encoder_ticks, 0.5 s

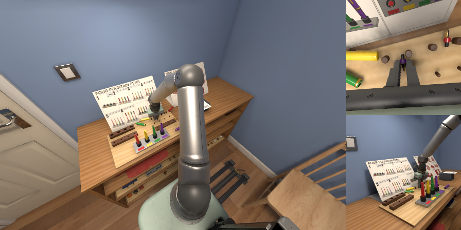R joints 33 41 29 104 -37 31 28, 589 -108 27, 21 -3 -98, -17 -99 0, 11. Torso joints 476. Base. Camera 1 107 690, 59 -37 -71, -53 -85 0
2428,2515,2379,3237,1629,2398,2366,11,476,0,0,2048

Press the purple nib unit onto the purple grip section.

2504,2518,2462,3201,1726,2519,2339,0,476,0,0,2048
